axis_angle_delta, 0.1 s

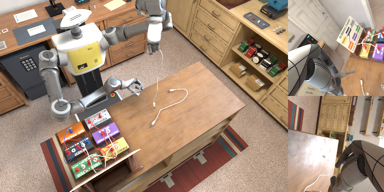R 482 228 132, 68 47 -56, -57 82 0, 12, tips 16 31 122, 18 71 123, 7 47 80, -11 43 71. L 532 260 538, 3 5 -100, -80 60 0, 2, tips 17 -37 122, 19 -62 123, 7 -49 67, -11 -47 60. Base. Camera 1171 -192 1288, -47 30 -83, 52 85 2

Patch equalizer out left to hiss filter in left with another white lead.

right position: 0.8 1.4 -0.6; rotation: -0.04 -0.06 -1.00 1.0; gripper: 1.2; thumb: 0.0 0.0 0.0; index: 0.0 0.0 0.0; middle: 0.0 0.0 0.0; ring: 0.0 0.0 0.0
left position: -0.9 1.1 -0.1; rotation: 0.49 -0.43 -0.76 9.2; gripper: 0.0; thumb: 0.0 -0.6 -0.2; index: 0.1 0.5 -0.2; middle: 0.0 0.0 0.0; ring: 0.0 0.0 0.0
base: 0.0 0.0 0.0
